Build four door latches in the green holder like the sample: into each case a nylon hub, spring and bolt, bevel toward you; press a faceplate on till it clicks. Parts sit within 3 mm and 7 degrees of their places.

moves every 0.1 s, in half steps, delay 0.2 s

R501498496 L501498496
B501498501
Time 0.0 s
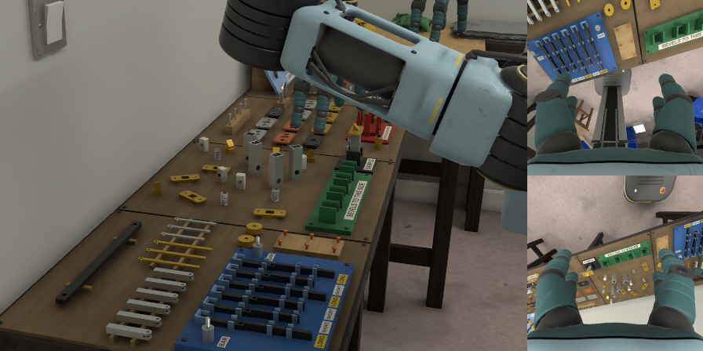C522 R575563569500600500446500416112t519434631i519566631m481566631r481434631e651512559 L527584516500600500554500584112t519566631i519434631m481434631r481566631e503537444

B504492504
L500500500 B508483508
B513474513
B517467516
B520460519
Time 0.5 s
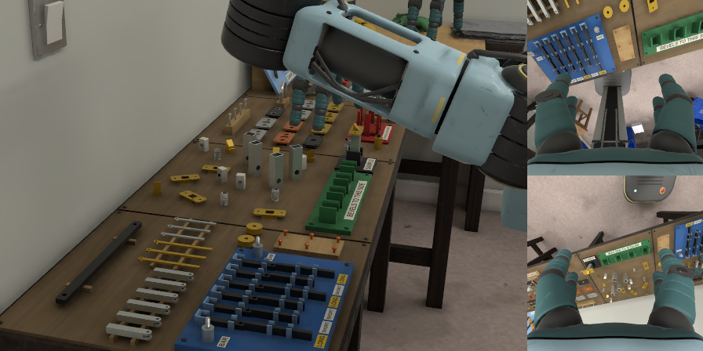C522 R573562574500600500448500415112t519434631i519566631m481566631r481434631e649512568 L526584521500600500552500585112t519566631i519434631m481434631r481566631e504537449

B523455522
B526450526
B528446527
R500500500 B529443528
B531441529
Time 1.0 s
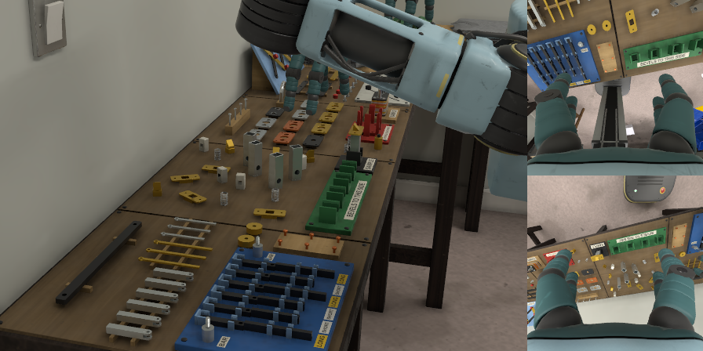C522 R565563599500600500456500410112t519434631i519566631m481566631r481434631e641512599 L522584542500600500544500590112t519566631i519434631m481434631r481566631e507537468

B531441530
B530442529
B529444528
B528447527
B525451524
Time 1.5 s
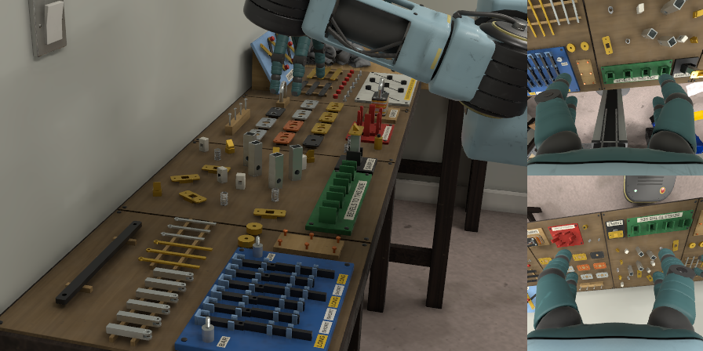C522 R551563630500600500466500406112t519434631i519566631m481566631r481434631e628512638 L515584569500600500534500594112t519566631i519434631m481434631r481566631e509537493

B522457521
B519463518
B515470515
B511477512
B507486508
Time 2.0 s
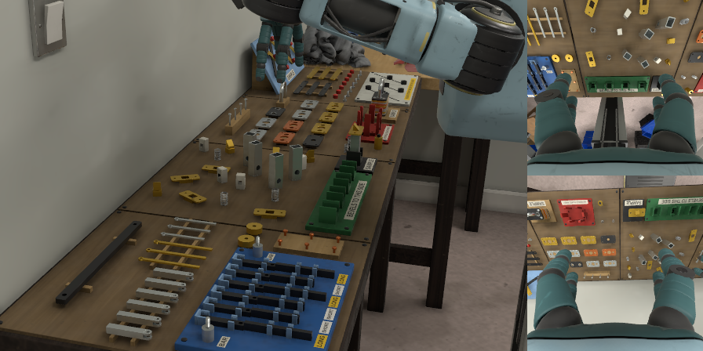C522 R541563649500600500473500404112t519434631i519566631m481566631r481434631e617512660 L509584585500600500527500596112t519566631i519434631m481434631r481566631e508537507

B503494503
hold
hold
hold
L502500501
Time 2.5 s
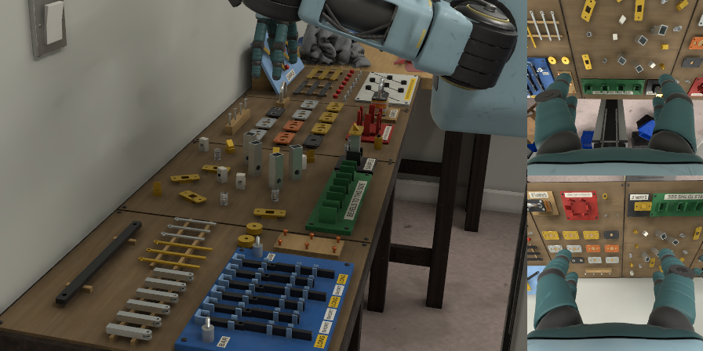C522 R538563653500600500474500403112t519434631i519566631m481566631r481434631e613512668 L508584588500600500526500597112t519566631i519434631m481434631r481566631e508537512

hold
hold
hold
hold
hold
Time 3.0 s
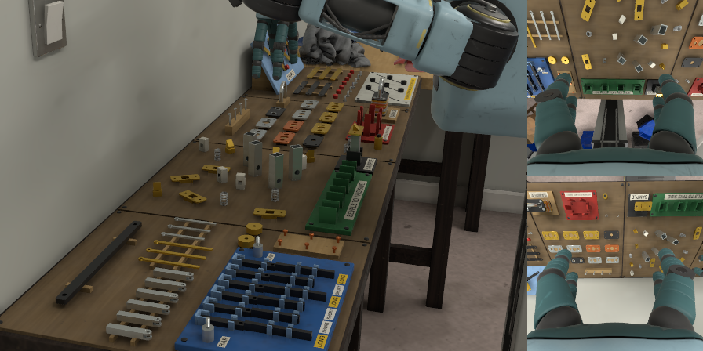C522 R538563654500600500474500403112t519434631i519566631m481566631r481434631e613512668 L508584589500600500526500597112t519566631i519434631m481434631r481566631e508537513

hold
hold
R502506497e497506500 L502506497e500508500
R502518497e497520500 L502518497e500520500
R502536497e497536500 L502536497e500538500
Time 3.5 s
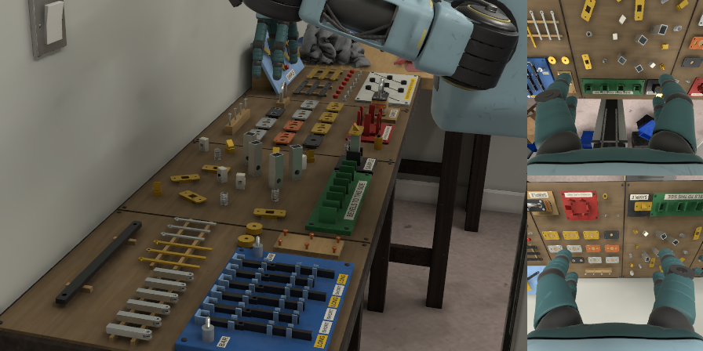C522 R538563654500600500474500403112t519434631i519566631m481566631r481434631e613512668 L508584589500600500526500597112t519566631i519434631m481434631r481566631e508538513

R501552498e497548500 L501552498e499550502
R501562498e497554500 L501562498e499558502
R501562498e497556500 L500562497e500560500
R502558497e497556500 L501560496e500558500
R502554497e497554500 L502556497e500556500
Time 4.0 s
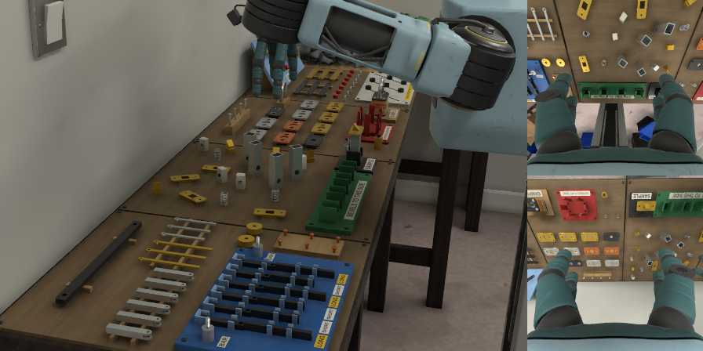C522 R538574654500600500474500403112t519434631i519566631m481566631r481434631e613522668 L508595589500600500526500597112t519566631i519434631m481434631r481566631e508548513

R502550497e497552500 L502552497e499554502
R502548497e497550500 L501548498e499552502
R502548497e497550500 L501548498e499550502
R501546496e497548500 L501546498e502550501
R501540496e497546498 L502540497e502546501
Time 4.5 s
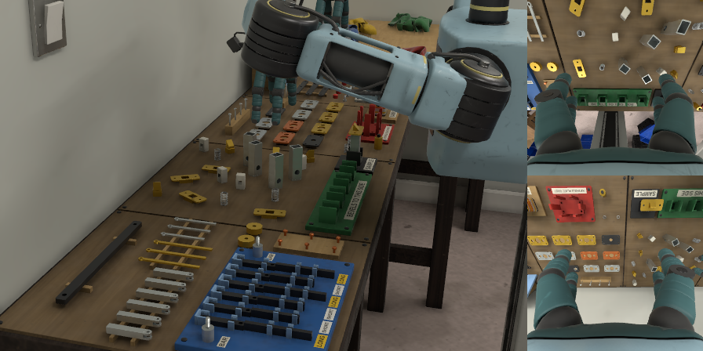C522 R538585654500600500474500403112t519434631i519566631m481566631r481434631e613533668 L508607589500600500526500597112t519566631i519434631m481434631r481566631e508559513

R501526498e498536496 L502526497e502536501
Re498520496
hold
hold
hold
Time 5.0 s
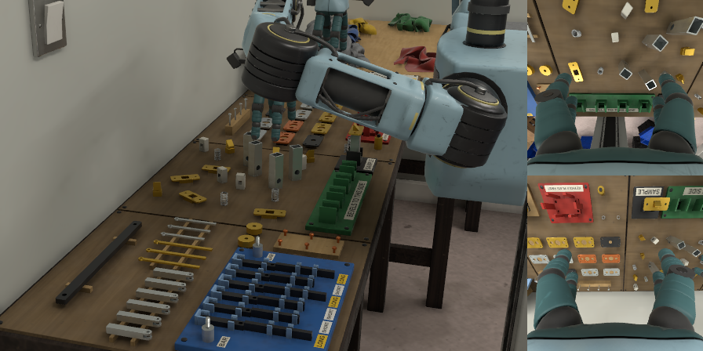C522 R538591654500600500474500403112t519434631i519566631m481566631r481434631e613540668 L508612589500600500526500597112t519566631i519434631m481434631r481566631e508565513

hold
R503498500
R505496504498502503500
R508494513498502506500
R510494523496504509500e525516506
R512494531493504512500e534520508
R514494535491506516500e542528511
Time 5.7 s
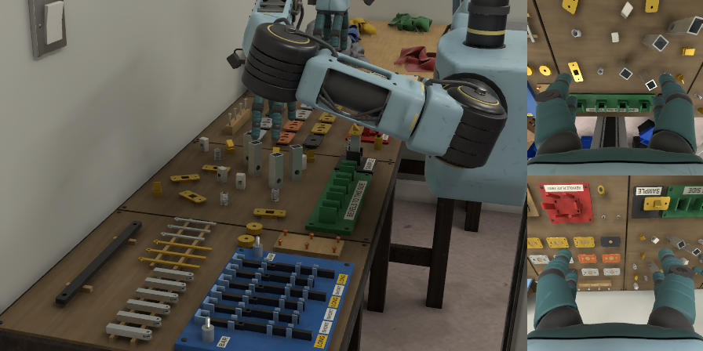C522 R538590655498600499474498404112t519434631i519566631m481566631r481434631e616542669 L508612589500600500526500597112t519566631i519434631m481434631r481566631e508566513

R516494539488504519500e546538515
R516498542486502522500e550548517
R516504542485500524500
R511508538484498525500
R504514528483494527500e535574523
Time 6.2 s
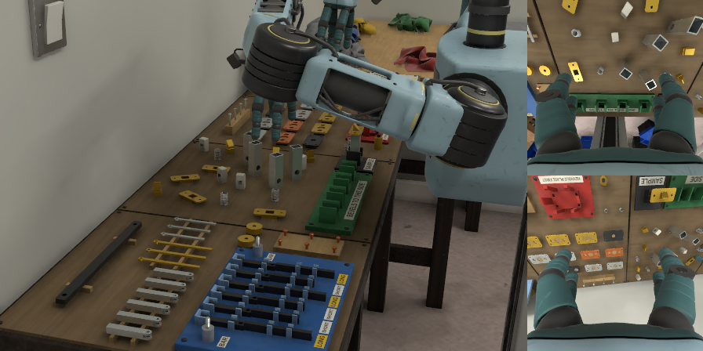C522 R541590664484598490472486405112t519434631i519566631m481566631r481434631e626551672 L508612589500600500526500597112t519566631i519434631m481434631r481566631e508566513

R496518519481488528500e524586528
R484522508481482528500e510590530
R472522494483476530500e495590531
R460522480486470529500e477582530
R449516465490466530500e463574530
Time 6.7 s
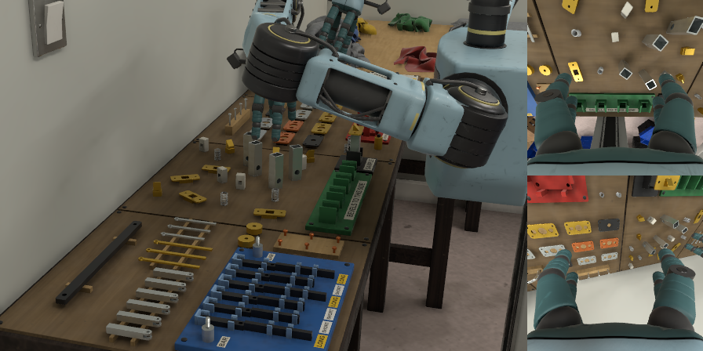C522 R540593669466590474484467407112t519434631i519566631m481566631r481434631e631569678 L508612589500600500526500597112t519566631i519434631m481434631r481566631e508566513

R443514450495462526500e447564531
R442518434499458522500e437550528
R446524425502454514500e429534525
R453528420507452508500e424520518
R460528420512454504500e422510514
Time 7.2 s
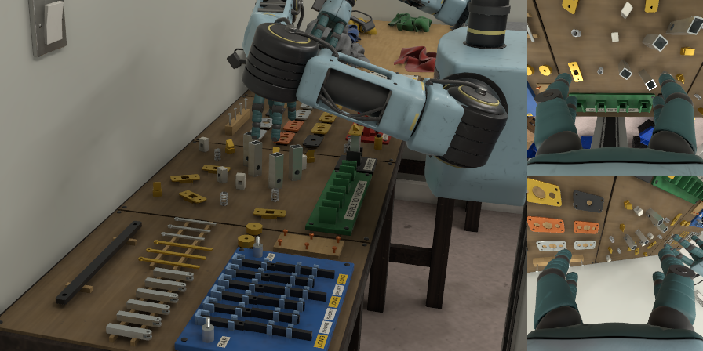C522 R528597660459581458516461409112t519434631i519566631m481566631r481434631e620581684 L508612589500600500526500597112t519566631i519434631m481434631r481566631e508566513

R466526425518456503500e428486509 Le500498503
R473524435523458502500e436472502
R478520449529462501500e444456498
R485518464533466499500e452442494
R492516481532474497500e464440491
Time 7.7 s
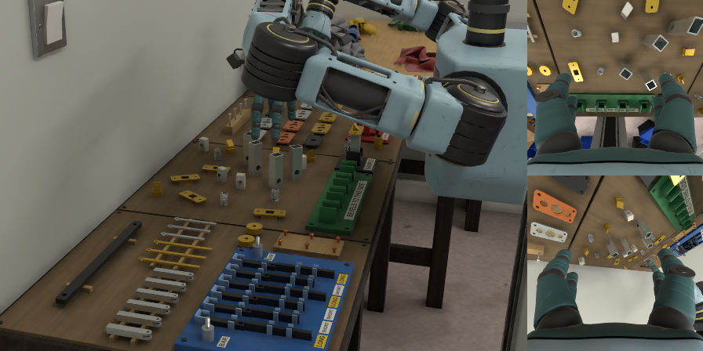C522 R520603644472585455547471416112t519434631i519566631m481566631r481434631e605579686 L508612589500600500526500597112t519566631i519434631m481434631r481566631e508565513

R498512496532478497500e477436488
R501510508530484497500e485442486
R504506515530488497500e492448487
R506504519525492496500e495454486
R506502519522494497500e500460487
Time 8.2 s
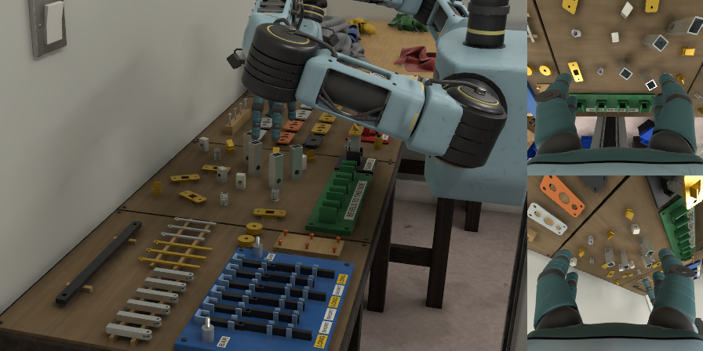C522 R519607642480594472561489422112t519434631i519566631m481566631r481434631e600567683 L508612589500600500526500597112t519566631i519434631m481434631r481566631e508566513

R506500519518496499500e501466488
R505498516513498500500e502476491
R504498511508498499500e500482493
hold
R501498498503500500500
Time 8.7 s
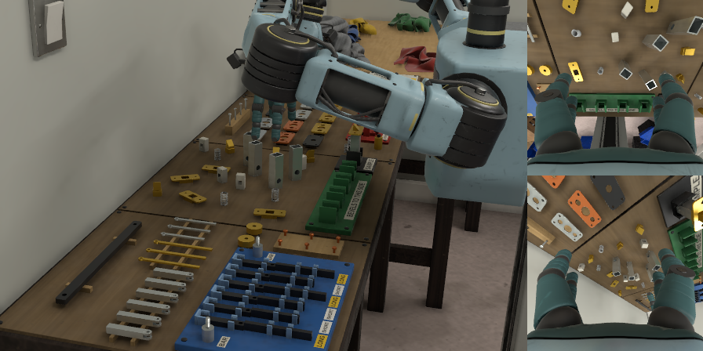C522 R519607647482597484564499423112t519434631i519566631m481566631r481434631e601561681 L508612589500600500526500597112t519566631i519434631m481434631r481566631e508566513

hold
hold
R501498498
hold
R502498494t500511500i500490500m500490500r500510500 L501496496t500489500i500511500m500511500r500489500
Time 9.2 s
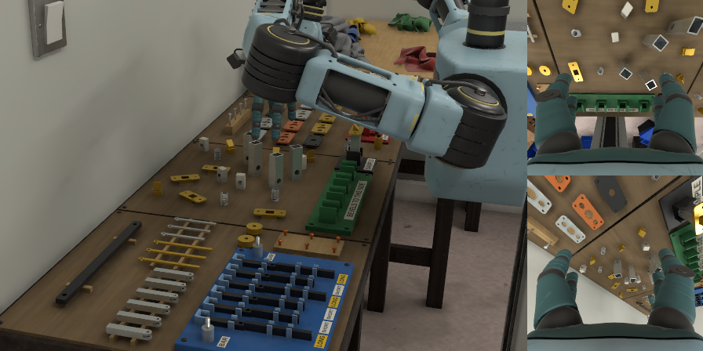C522 R519607648483597486564500423112t519434631i519566631m481566631r481434631e601560681 L508612589500600500526500597112t519566631i519434631m481434631r481566631e508566513

R499494484t500512500i500488500m500488500r500512500 L499490492t500488500i500512500m500512500r500488500
R494492471t500511500i500489500m500489500r500511500e482494497 L494484485t500489500i500511500m500511500r500488500
R491494456t500510499i500490499m500490499r500510499e472494497 L489480474t500489499i500510499m500510499r500489499
R487498440t500511500i500489500m500489500r500511500e462494494 L483478465t500489500i500511500m500511500r500489500
R484502428t500511500i500489500m500489500r500511500e453494493 L478476456t500489500i500511500m500511500r500489500
R481506418t500512500i500488500m500488500r500512500e445488487 L475474449t500488500i500512500m500512500r500488500
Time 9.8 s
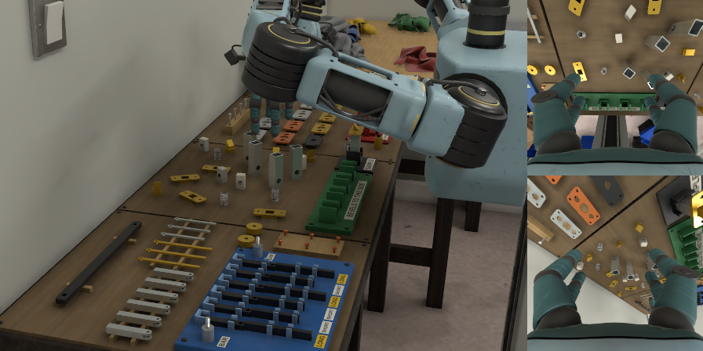C522 R518607643483598486564500423087t519449631i519552631m481552631r481448631e599559680 L506609586500600500525500597086t519551631i519448631m481448631r481551631e508565511

R480508413t500512500i500489500m500489500r500511500 L472474444t500488500i500511500m500511500r500488500
R481510411t500512500i500489500m500489500r500511500 L472476444t500488500i500511500m500511500r500489500
R481512411t500512500i500489500m500489500r500512500 L473478443t500488500i500512500m500512500r500488500
R481514411t500512500i500488500m500488500r500512500 L471482441t500495500i500512500m500512500r500488500
R480516413t500505500i500488500m500488500r500512500 L471484441t500495500i500506500m500506500r500495500
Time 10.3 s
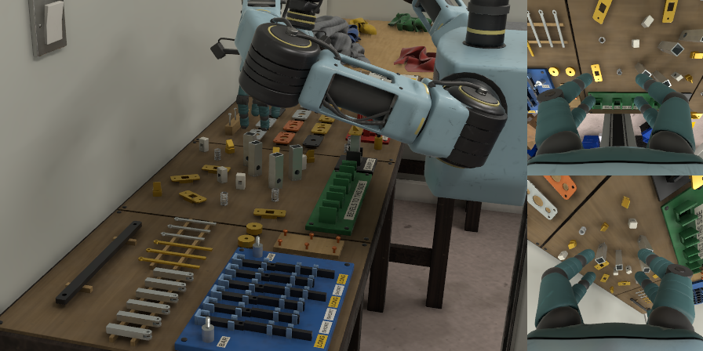C522 R513609624483598486564500423050t519469631i519535631m481535631r481465631e585554676 L500604575500600500526500597050t519531631i519465631m481465631r481534631e508564500

R480518413t500505500i500494500m500494500r500506500 L471488441t500496500i500505500m500505500r500495500
R479520414i500494500m500494500r500505500 L471492441i500504499m500504499r500496499
R480522416t500505499i500495499m500495499r500505499e443478450 L473496445t500493499i500510498m500510498r500490498
R482526417t500501500i500497500m500497500r500502500e443480445 L477504453t500497499i500504499m500504499r500496499
R482528424 L483510465t500501500i500500501m500500501r500501500
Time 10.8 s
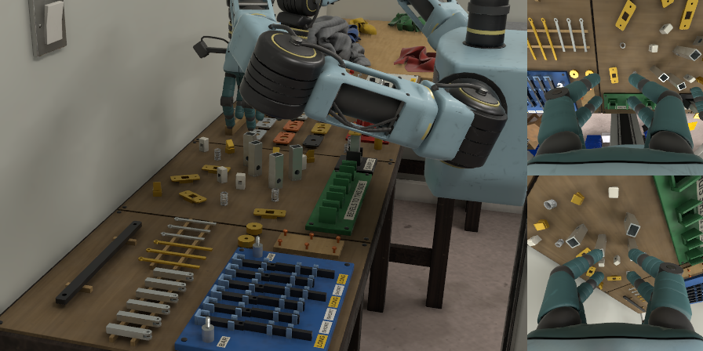C522 R509613605483598486564500423030t519477631i519524631m481524631r481476631e572549666 L493602562500600500525500597033t519524631i519475631m481475631r481525631e509565490

R486528435 L490514477i500497501m500497501r500503501
R489526452 L494512488
R494524468 L499508494
R498520483 L501504498
R500512493 L503502500
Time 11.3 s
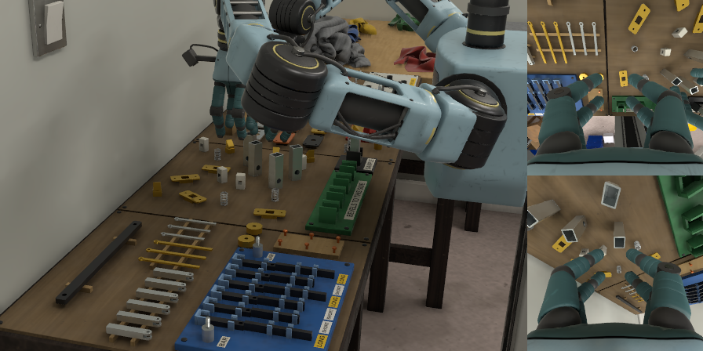C522 R505619592483598486564500423029t519478631i519522631m481522631r481477631e563547657 L491604557500600500526500597034t519525631i519475631m481475631r481525631e509567485

R501506498
hold
hold
hold
hold
hold
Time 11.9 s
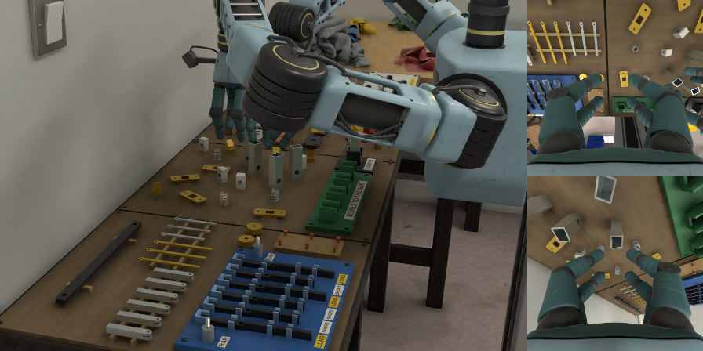C522 R505621592483597486564500423029t519478631i519522631m481522631r481477631e562547657 L491604557500600500526500597034t519525631i519475631m481475631r481525631e509567485

hold
hold
R504498498 L504498501
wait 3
R503516500
R504532501500502500500
R504544501
R504542501t500506500i500494500m500494500r500506500
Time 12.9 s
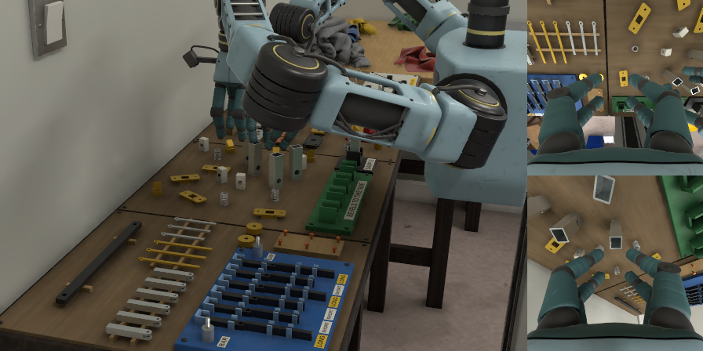C522 R505622591483597486564500423029t519478631i519522631m481522631r481477631e562547656 L491604557500600500526500597034t519525631i519475631m481475631r481525631e509567485

R503534500
R503524500i500494500m500494500r500506500
R503514500t500506500i500494500m500494500r500506500
Rt500502499i500497499m500497499r500503499
Rt500506498i500491497m500491497r500509497
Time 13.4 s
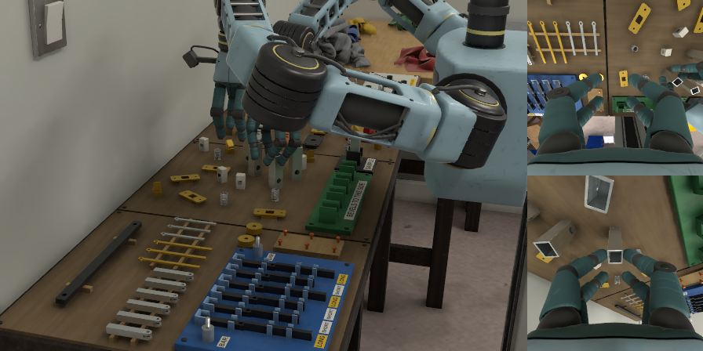C522 R506630591483597486564500423017t519484631i519517632m481516631r481483631e559550656 L491604557500600500526500597034t519525631i519475631m481475631r481525631e509567485

Rt500509496i500484493m500486494r500514494
Rt500512495i500481492m500484493r500516493
Ri500482492m500489494
Rt500512496i500481492m500491496
hold
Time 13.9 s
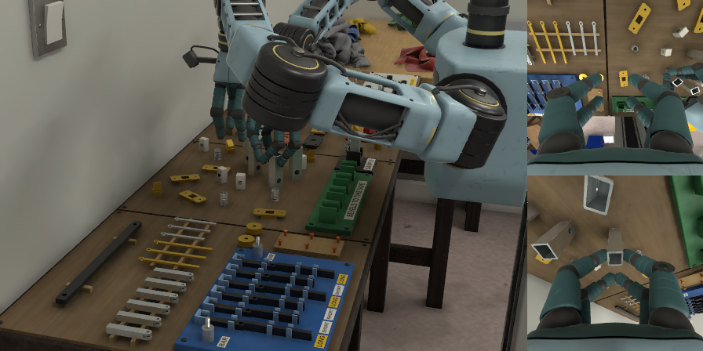C522 R506630591483597486564500423014t519485630i519515631m481506628r481494628e559550656 L491604557500600500526500597034t519525631i519475631m481475631r481525631e509567485

R506494499499498502500 L504496508500496500500t500499500i500501500m500501500r500499500
R512486497499494502500 L505494524500486497500
R528474493500486500500 L509494549499474494500
R546462489500476500500 L512498574498458489500
R566454485500466500500 L513504600501444486500e491488596
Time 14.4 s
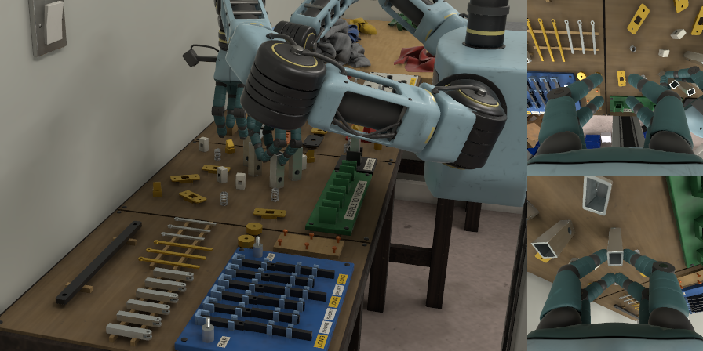C522 R507629591483597485565500424013t519486631i519515631m481505628r481494628e560550657 L491604560501600500521500598033t519524631i519476631m481476631r481524631e509567487

R583446479500456500500 L516512622500432483500
R598446476500450500500 L516516636503424482500
R605450473500446500500 L515520641506422482500
R601460475501446498500e530494517 L515524641509420482500
R590472477501452498500e522496514 L513528640510420483500
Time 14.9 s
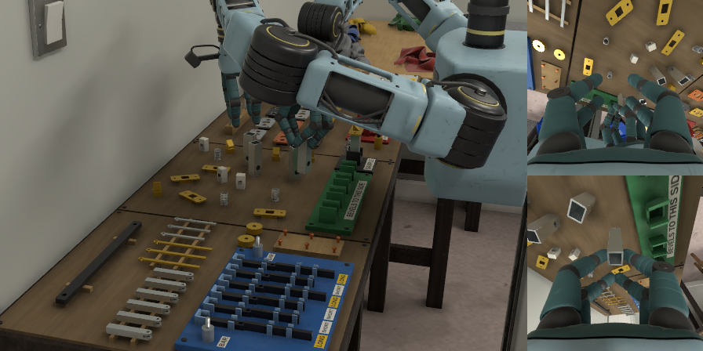C522 R525618586488597480586501449013t519486631i519515631m481505628r481494628e568547662 L494606586514599504471501596032t519524631i519476631m481476631r481524631e508565512

R572486481501462498500e513500510 L513532637515418484500
R552500487500472497500e504504508 L511534636515418486500
R533508489500482497500 L510536624517426488500
R518510493 L508536606516436492500
R508508496500496500500 L506536579514450495500
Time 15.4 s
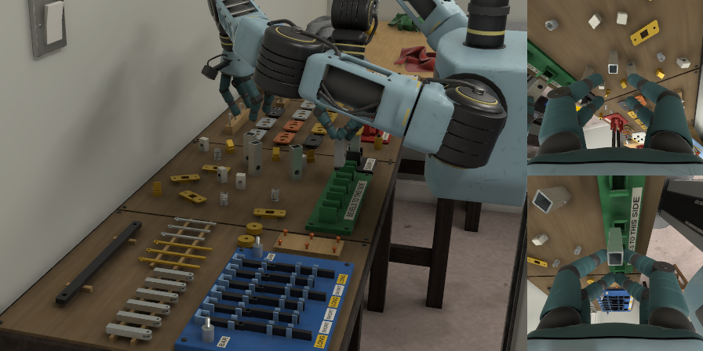C522 R539615583494597478596500473013t519486631i519515631m481505628r481494628e571547664 L497613616519596521423501564032t519524631i519476631m481476631r481524631e513570533

L505532554510464497500
L503526532508478499500
L501518516506488499500
hold
hold
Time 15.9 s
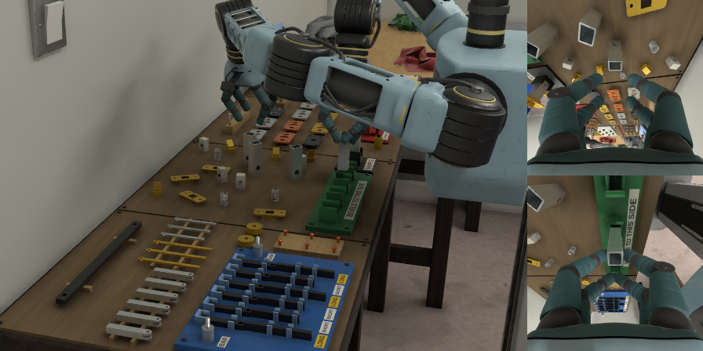C522 R540616583494597478597500475013t519486631i519515631m481505628r481494628e571547664 L497619628515594532409500542032t519524631i519476631m481476631r481524631e516574539

L502500497
L502500497
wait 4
R501500496 L501498496
hold
hold
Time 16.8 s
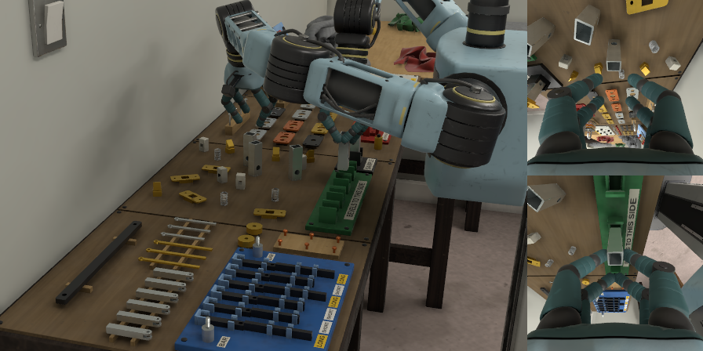C522 R540616583494597478597500475013t519486631i519515631m481505628r481494628e571547664 L497620629515593532409500542032t519524631i519476631m481476631r481524631e515574539

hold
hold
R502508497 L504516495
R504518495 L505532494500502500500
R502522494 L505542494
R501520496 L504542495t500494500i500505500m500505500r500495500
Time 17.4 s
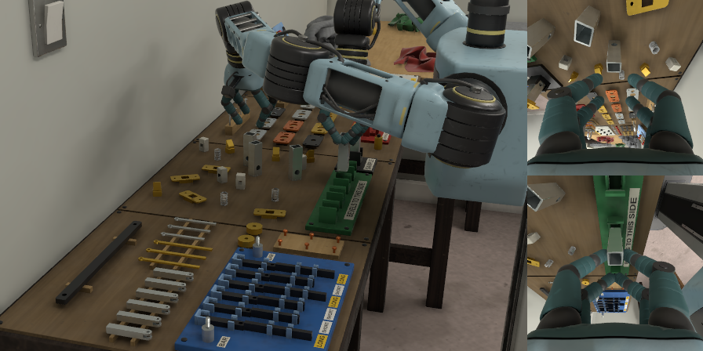C522 R540617583494597478597500475013t519486631i519515631m481505628r481494628e570547664 L497621628515593532409500542032t519524631i519476631m481476631r481524631e515574538

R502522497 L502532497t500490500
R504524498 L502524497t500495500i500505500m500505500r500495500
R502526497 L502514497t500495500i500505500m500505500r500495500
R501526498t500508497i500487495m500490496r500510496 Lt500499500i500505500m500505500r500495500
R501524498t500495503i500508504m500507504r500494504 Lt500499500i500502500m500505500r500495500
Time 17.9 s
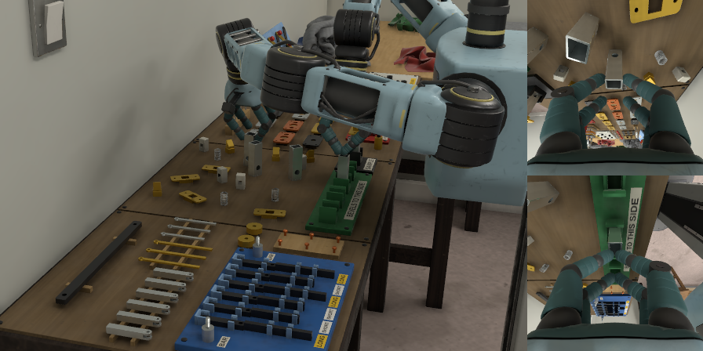C522 R540622582494597478597500475000t519493628i519505627m481505628r481494628e568548663 L498629628515593532409500542021t519517631i519480631m481480631r481519631e514578537

R501524498m500507503r500494503 Lt500495498i500507498m500506498r500495498
R500528500t500493503 Lt500491496i500513495m500511495r500489495
R500530500t500492504i500510505m500504501 Lt500487495i500518492m500515493r500485493
R498500499500500500500t500490505i500512506 Lm500512494r500488494
Rt500489506i500514507 Lt500488496i500519493r500492497
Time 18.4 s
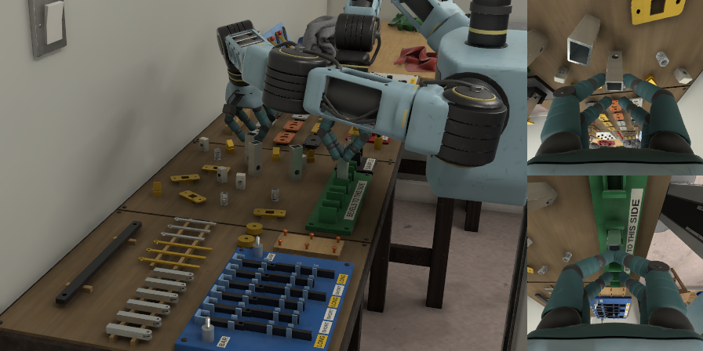C522 R540624582494598479597501475000t518494627i519504627m481511631r481489631e567548662 L498629628515593532409500542017t519516631i519482631m481490629r481510629e514579537

Rt500487506i500516507 Li500518493
Rt500486505i500517506
Ri500519506
Rt500485504i500520506
Ri500510503 L501498498t500492497i500513495m500504498r500496498
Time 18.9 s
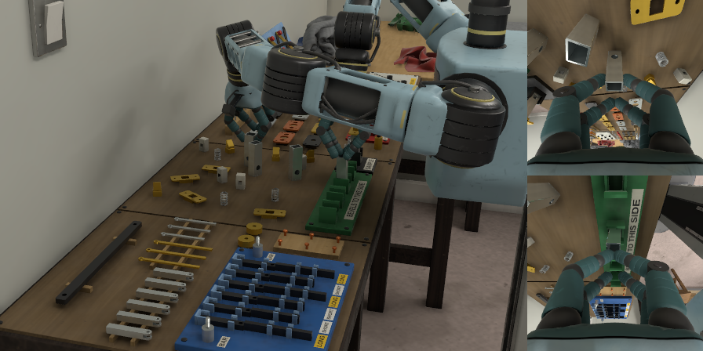C522 R540623582494598480597501475006t518489631i519511630m481512631r481488631e567548662 L498630628515593532409500542016t519515631i519483631m481494627r481506627e514579537

Ri500496499 L500494500t500498500i500504499m500501500r500499500
Ri500491497 L499490502t500500501i500501500m500493504r500507503
L499496502t500495498i500509497m500500501r500500501
L500504500t500490496i500516494m500507498r500493497
Lt500487494i500519492m500513494r500487494
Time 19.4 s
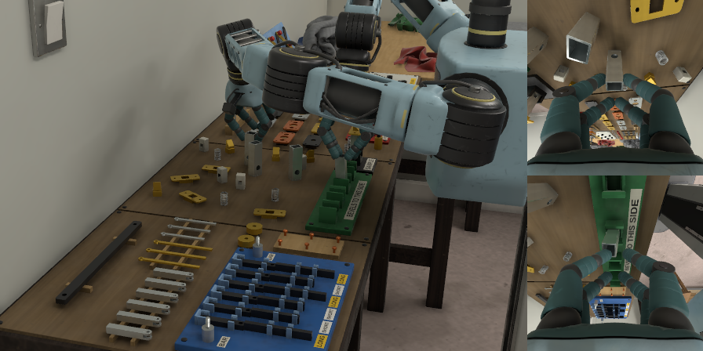C522 R540623582493598480597501474011t518488631i519515632m481512631r481488631e567548662 L498629628515593532409500542019t519516632i519482631m481491629r481509629e514578538

Ri500498500 L500504497i500519492m500511495r500489495
Ri500499500 L500502497i500520492
Rt501488503 Lt500489496
hold
hold
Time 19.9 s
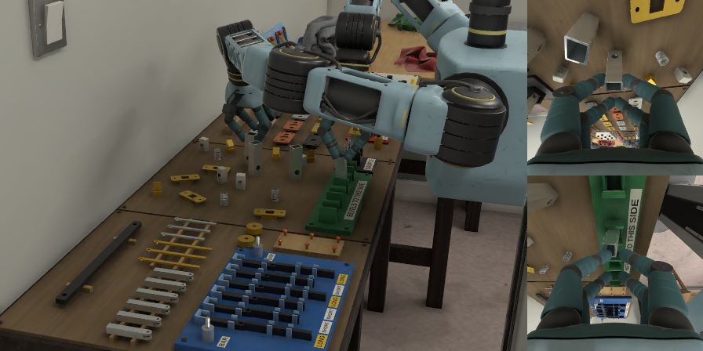C522 R540623582493598480597501474009t518488631i519513631m481512631r481488631e567548662 L498630628515593532409500542016t519515630i519482631m481494628r481506628e514579538

hold
Rt500488504
L499502502
Rt500487504
R497506500
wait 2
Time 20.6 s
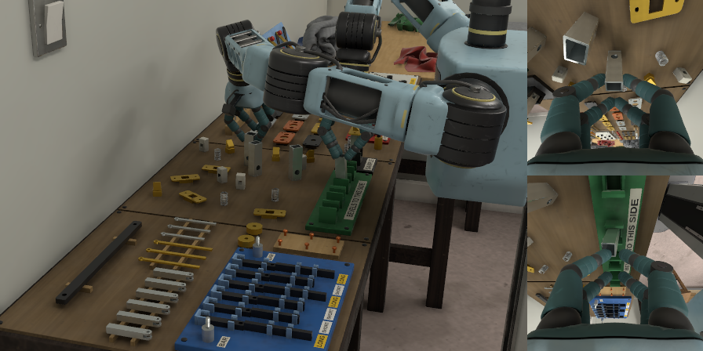C522 R540623582493598480597501474009t519488631i519513631m481512631r481488631e567548662 L498630628515593532409500542016t519515630i519482631m481494628r481506628e515579538

R497506500498498499500
R497504500497498498500
Rt500487503
R496502499
R496500499
R496498499500500500500
R496492499
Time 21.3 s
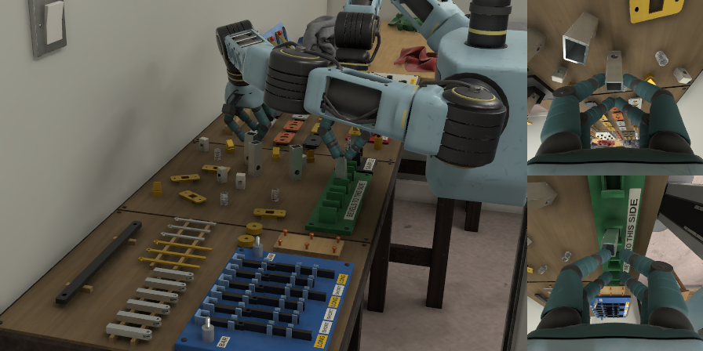C522 R540623582495598479597500475009t519487631i519513631m481512631r481488631e568548663 L498630628515593532409500542016t519515630i519482631m481494628r481506628e515579538

R496490499
R497490500
R500492500t500504499
Rt500510497 L501502498502500501500
R502496497t500511497
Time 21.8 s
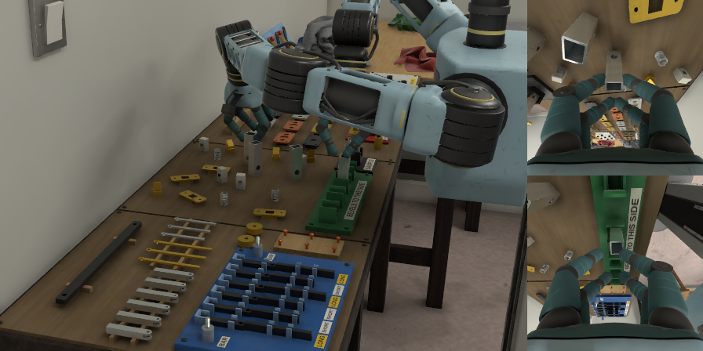C522 R539622582495598479597500474021t519476634i519513631m481512631r481488631e568548663 L497630628515593532409500542016t519515630i519482631m481494628r481506628e515579538

hold
hold
hold
hold
hold
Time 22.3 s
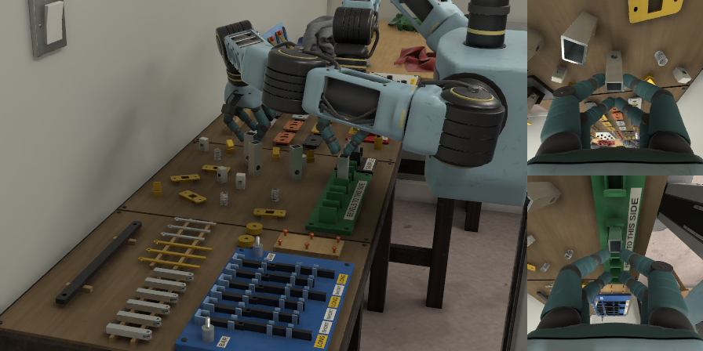C522 R540621582495598479597500475010t519487631i519513631m481512631r481488631e568548663 L497630628515593532409500543016t519515630i519482631m481494628r481506628e514579538

L501488498
L500470497
L498442493500504500500
R503498500t500494500i500506500m500507500r500493500 L495418484500510500500
R500494510500496500500t500489500i500511500m500512500r500488500 L490402460500526500500
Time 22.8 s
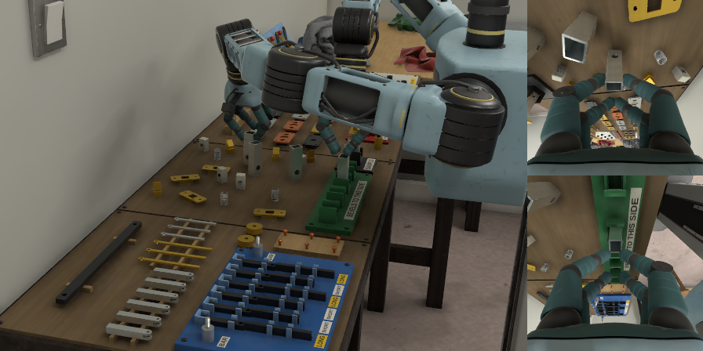C522 R539621582495598479597500475010t519487631i519513631m481512631r481488631e568548663 L497627628515593532410500543016t519515630i519482631m481494628r481506628e515577538

R498488523503490500500 L482400434500542500500
R492484544503482500500 L485416406500558500500
R485482561506476499500 L495438386500570500500
R475484576508464499500 L513462375500574500500
R465484584510454500500 L531480368500574500500
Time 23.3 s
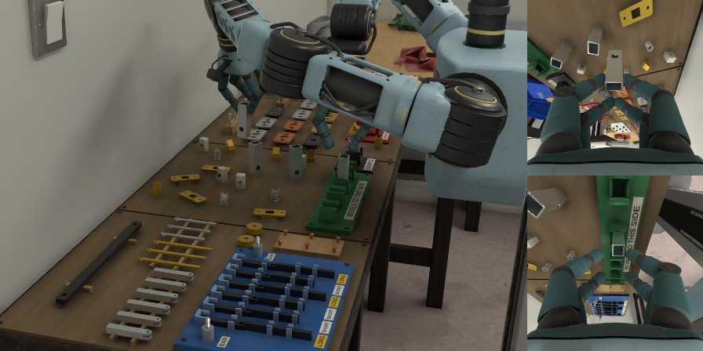C522 R539619587496598479598500481030t519476631i519523631m481523631r481477631e572551668 L495609617523593527424500564016t519515630i519482631m481494628r481505628e512570531

R449490575512444501500e502522514 L549494367498572499500
R437496558512438501500 L562502369498570499500
R434506528513442502500 L574508373498566499500
R440514503510452503500 L582514376498560499500
R457520491509466502500 L588518381497556498500
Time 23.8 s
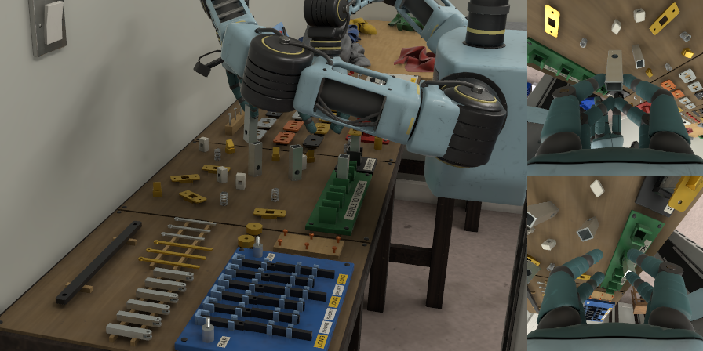C522 R529617603503599485598500518031t519476631i519524631m481524631r481476631e572556671 L503605590532594513466499594016t519515630i519482631m481494628r481505628e506571509

R471522489506478502500 L595520386497552498500
R486518492 L598524391497550498500
R495514496 L600528400498546496500
L590528412498540499500e510518440
R501502498 L577528427498532499500e510512453
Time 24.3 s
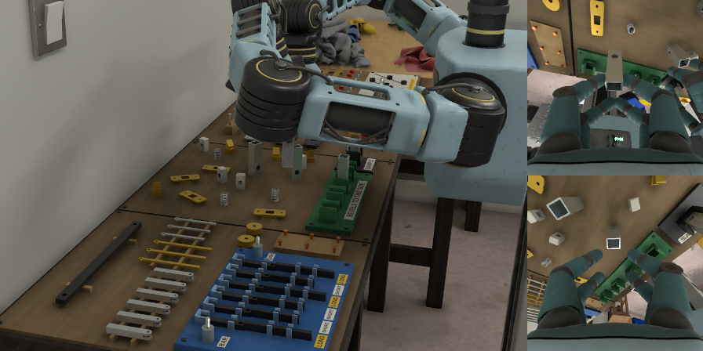C522 R521621602505599490593499537031t519476631i519524631m481524631r481476631e565557667 L522610566535594499504499600016t519515630i519482631m481494628r481505628e506575490

R501500498 L558524446498524499500e508512466
L540522463500516497500e506510475
L526518479500510497500
L513512490
hold
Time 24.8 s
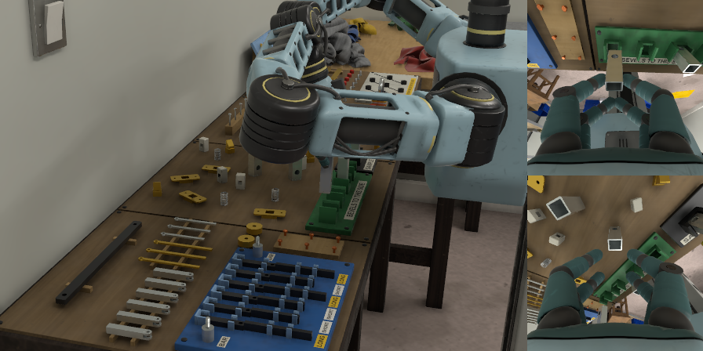C522 R521621602505599491593499537031t519476631i519524631m481524631r481476631e565557667 L534615553534594493523499597016t519515630i519482631m481494628r481505628e508577483

L504502498
hold
hold
hold
hold
hold
